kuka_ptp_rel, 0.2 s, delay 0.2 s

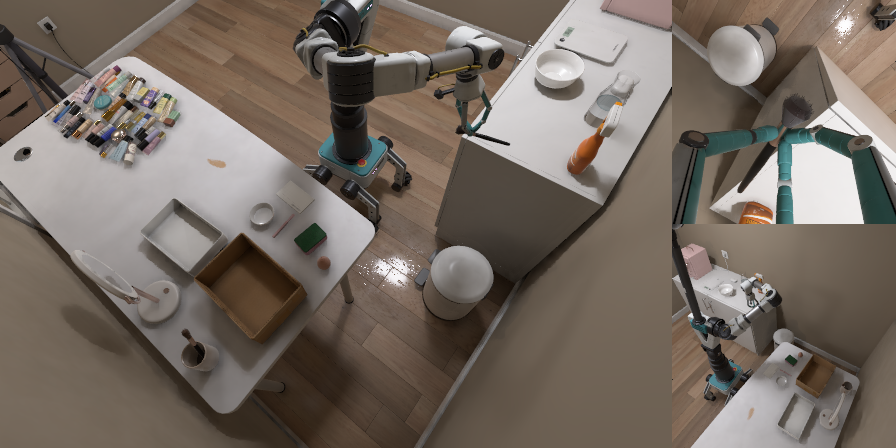R joints 133 36 -121 111 -80 65 151, 542 -77 121, 27 5 -96, -12 99 1, 5, tips 0 -14 199, 6 4 198, -5 4 198. Torso joints 244. Base. Camera 707 -898 1048, -33 31 -89, 82 56 -11

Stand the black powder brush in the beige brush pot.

PTP_REL {A1 1.38, A2 8.55, A3 -0.67, A4 1.96, A5 -1.51, A6 1.95, A7 -10.22}
GRIP(0.0)
